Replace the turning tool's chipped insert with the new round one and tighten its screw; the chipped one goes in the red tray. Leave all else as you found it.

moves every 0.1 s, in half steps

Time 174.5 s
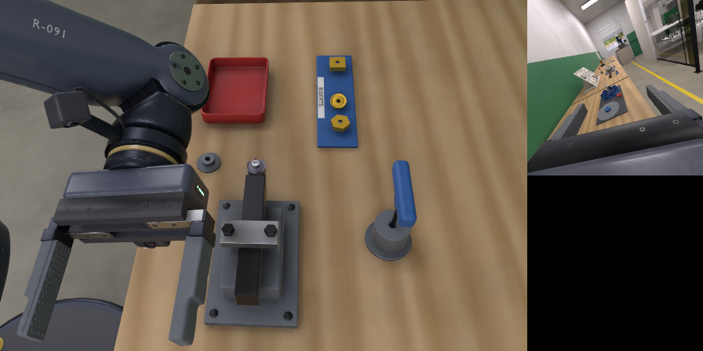C555 R463586274492507401402517510110e418516312

R498500499
B501504500
B504514500
B507528500
B511541500
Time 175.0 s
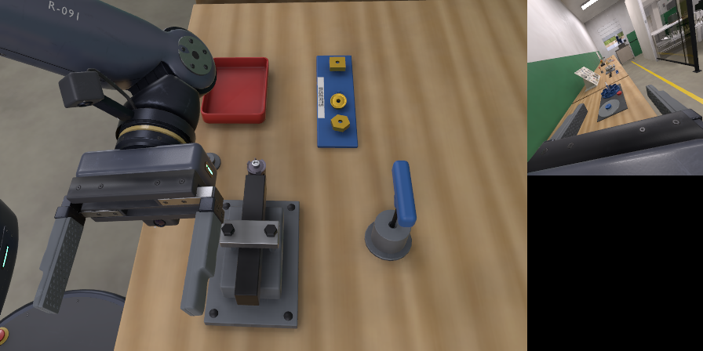C555 R465586279492507401402517510110e420516318

B514550500
B515555500
B515558500
B515556500
B514549500
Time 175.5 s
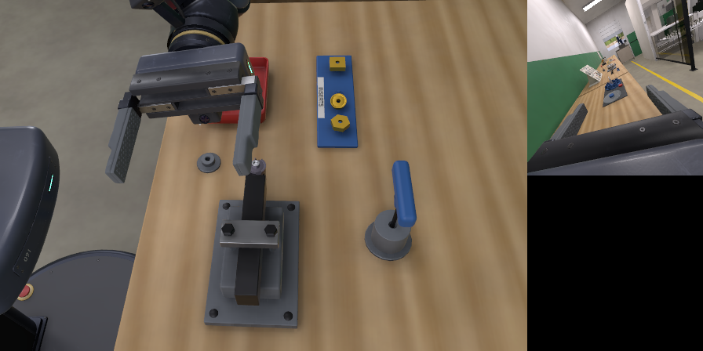C555 R474586312492507401402517509110e428516347

B511542500
B507529500
B504516500
hold
R498498496
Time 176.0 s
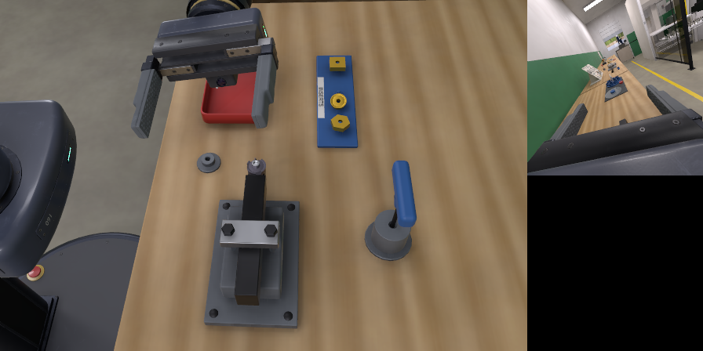C555 R477586323491507401402517510110e432516361

hold
hold
hold
hold
hold
R505502497507502485460
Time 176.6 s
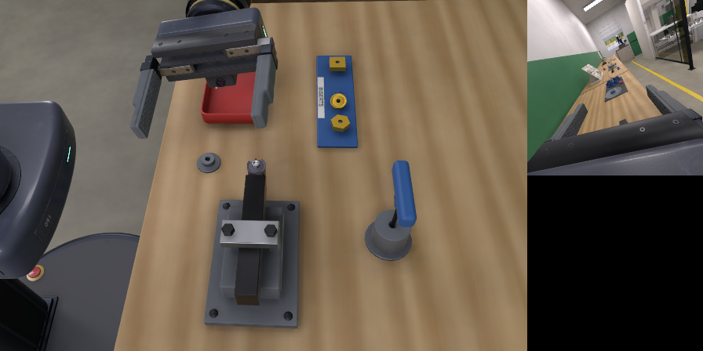C555 R477586323492507401402518510110e432516361

R517504495514504467460
R529506493521508445460
R538508492530514429460
R543508491534522420460
R546508491536528418460
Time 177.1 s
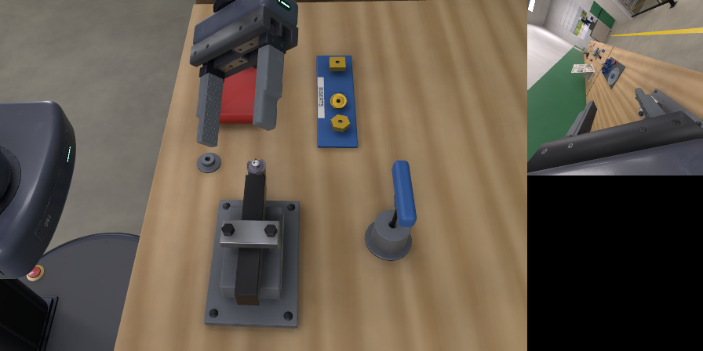C555 R486588321491537408432566533068e429513356

R548510492534534420468
R546508494535540423500
R548508495538548425500
R548508495538552431500
R547510497537558435500
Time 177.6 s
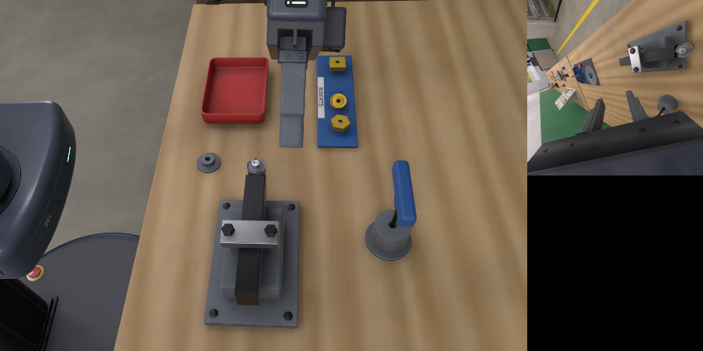C555 R500590320493571430509570571040e428512349

R547510497538564438500
R549510496539568446500
R549510496539570452500
R551512498539576455500
R550514499539578462500
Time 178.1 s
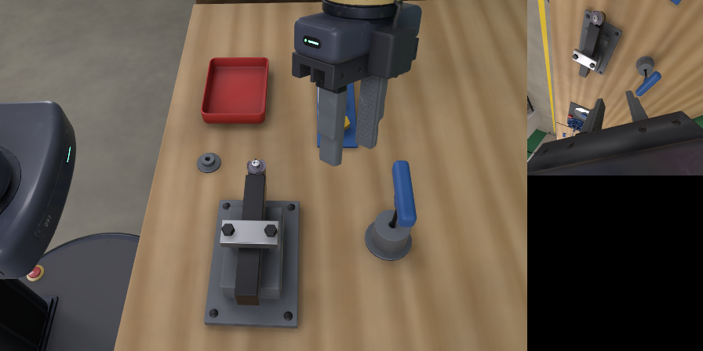C555 R512593320496592461574529560040e434515342

R552518499540580470500
R554524497540580476500
R552536496537570483500
R548546495529556490500
R535542498519536495500
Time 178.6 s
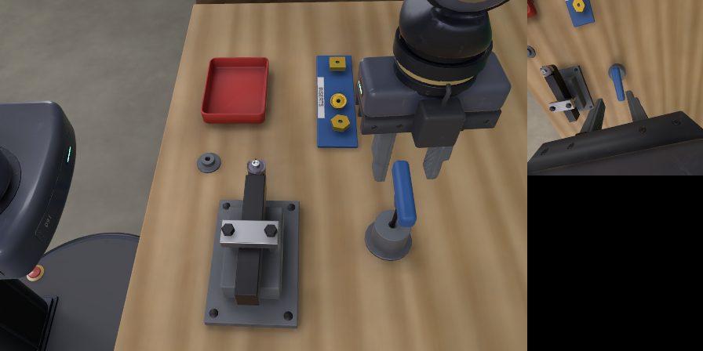C555 R528603319499600497600501499040e445525333

R520528498510518498500
R507514498504506498500
R501506498501502498500
hold
hold
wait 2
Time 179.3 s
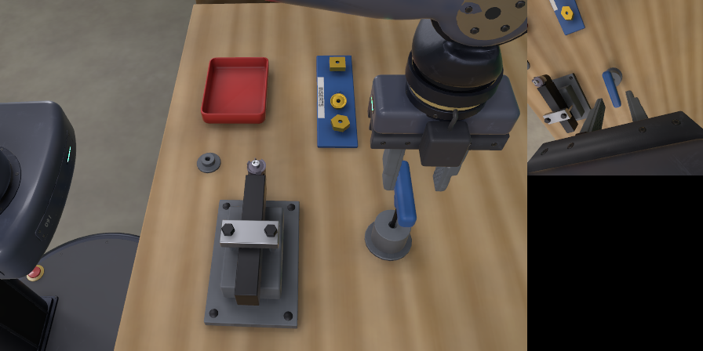C555 R530606319500600500600500493040e448528331

hold
hold
hold
R496496499
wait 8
R496516505
R492536509500500500488
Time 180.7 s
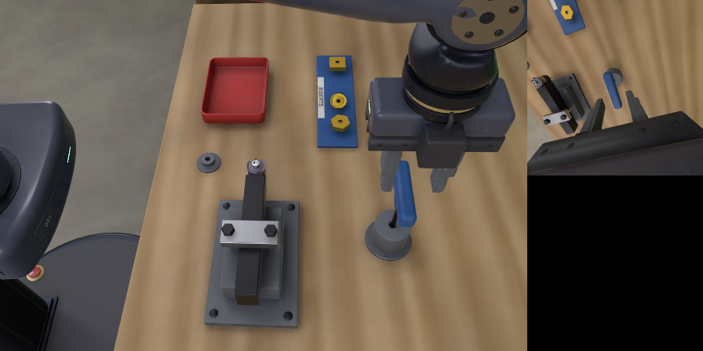C555 R529609320500600500600500494039e448528331

R494550508
R495554503
R497546500
R499534502
R497520500
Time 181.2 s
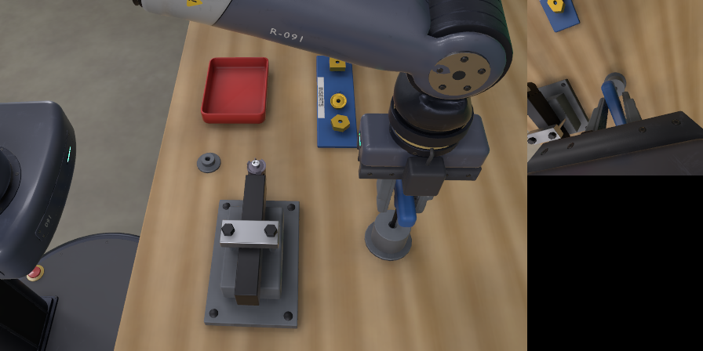C555 R529621321500600500600500494028e451530331

hold
hold
R498498499500500500472
hold
hold
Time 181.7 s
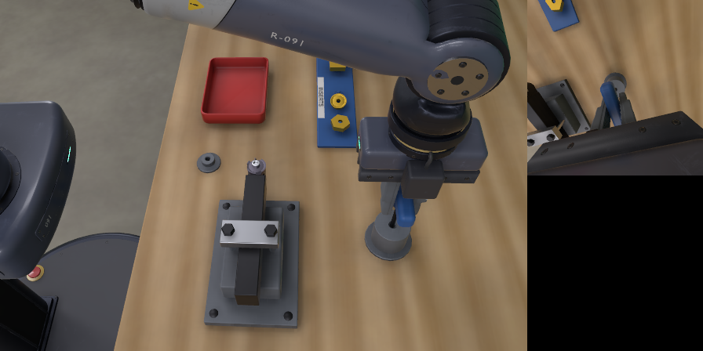C555 R529621320500600500600500494018e451531331

hold
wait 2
R497480500500502500500
R496456499500508500500
R496430499500524500500
R489416501502542501500
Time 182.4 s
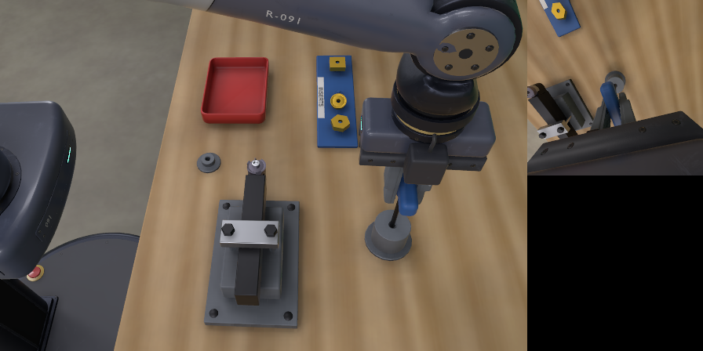C555 R529615320500600500599500489017e449528332

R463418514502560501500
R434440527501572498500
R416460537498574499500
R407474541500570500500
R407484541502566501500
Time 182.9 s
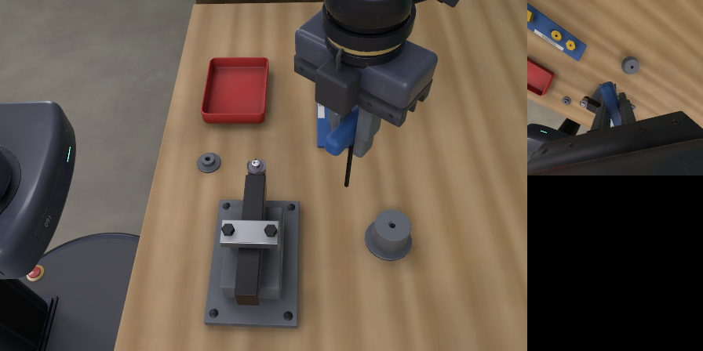C555 R512598328501600500571500429017e431513336

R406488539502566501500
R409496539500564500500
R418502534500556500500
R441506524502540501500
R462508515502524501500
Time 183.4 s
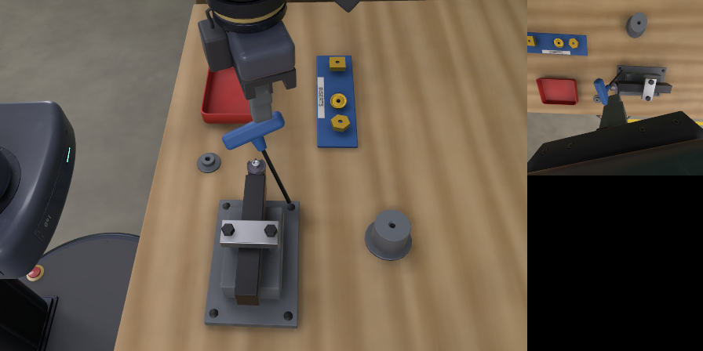C555 R490598337501600500525500403000e412504340

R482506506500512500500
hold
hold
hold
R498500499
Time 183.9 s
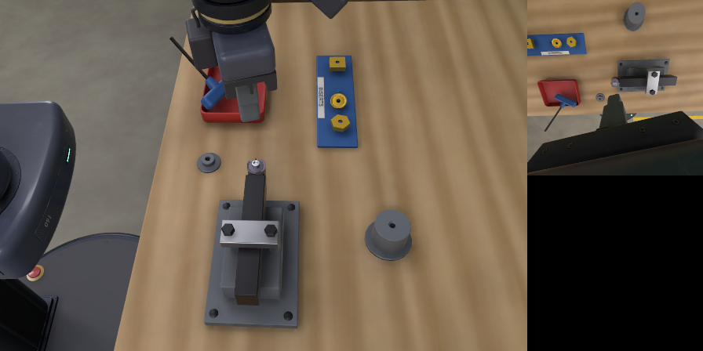C555 R488599338501600500520500402000e410504340

hold
hold
hold
R494502511501484506530
R489508522503464513500
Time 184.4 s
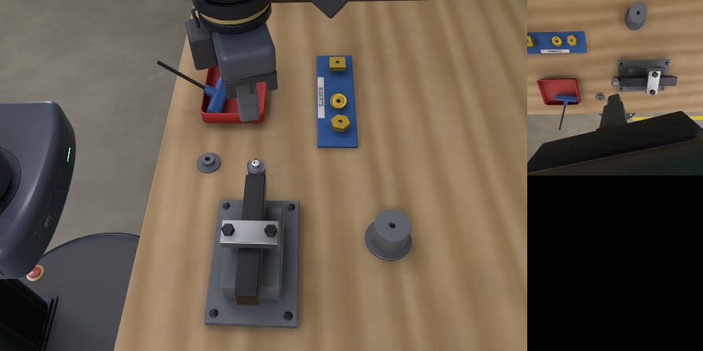C555 R487599339499600500525500403000e411504341

R484516539509442520500
R480522550515422525500
R476526558521410528500
R476526561527408530500
R476526561534408528500
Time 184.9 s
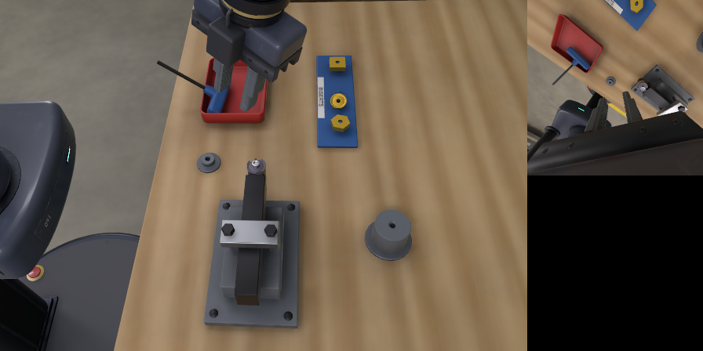C555 R482605353473596506580526445030e423509344

R478524559540412527500
R475524559547412525500
R476526558551416523500
R478528559558418524500
R479528558562422522500
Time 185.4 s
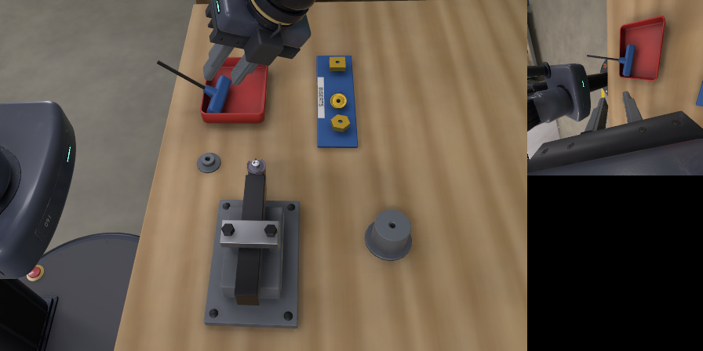C555 R476611368447584511583549525030e438519350

R479530555569426520500
R480534553572430520500
R485538547571438517500
R487538541570446516500
R489530527552462512500
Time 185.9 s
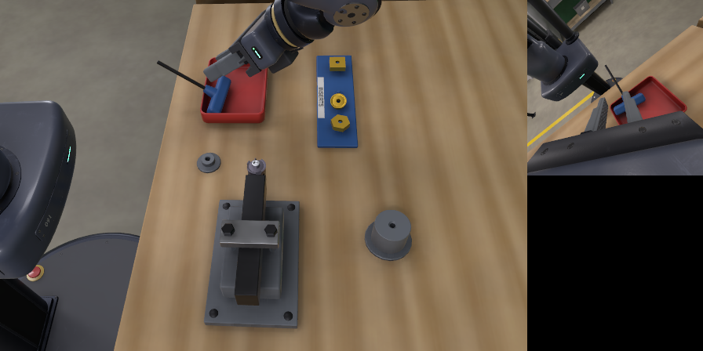C555 R472622383422560517532515594030e452534358

R494522513533478507500
R496512505517490504500
R497506500
R498500499503500500500
R498498499501500498500
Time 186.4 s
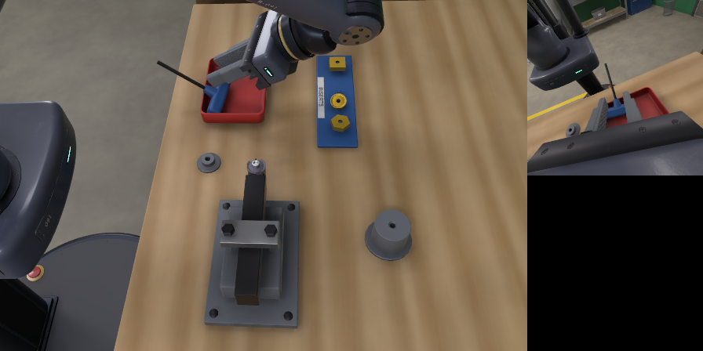C555 R471625386418554518521500598030e456539359

hold
hold
hold
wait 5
R486506499500500503490
R474514500501498506500
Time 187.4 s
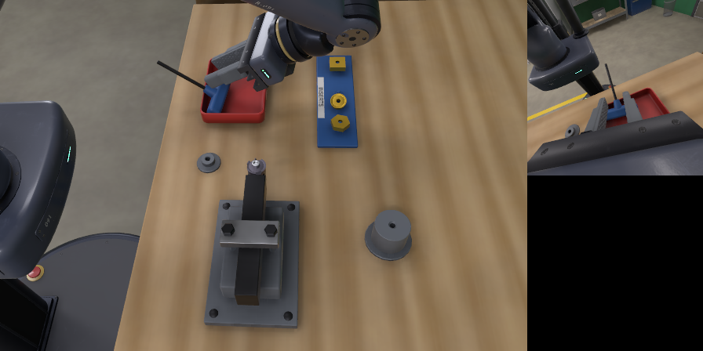C555 R469626386417553518521500598030e456539359

R467518502501498506500
R467518502502498504500
R467516502502498504500
R472514503
R479510501
